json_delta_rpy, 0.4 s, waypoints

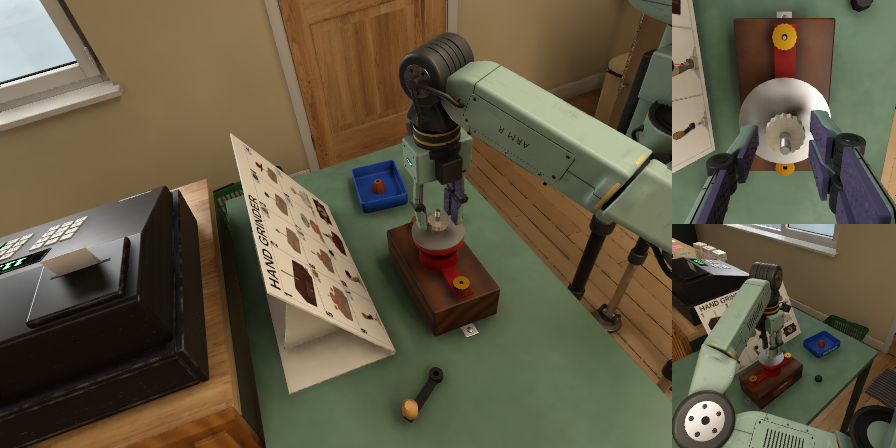R 610 -133 184, 0 0 -100, -98 20 0, 42. Base. Camera 915 273 672, -23 -69 -69, -87 46 -17

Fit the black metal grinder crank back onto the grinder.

{"arm": {"position": {"x": 22.6, "y": 28.4, "z": 36.5}, "rotation": {"roll": 0.0, "pitch": 0.0, "yaw": -9.6}}}
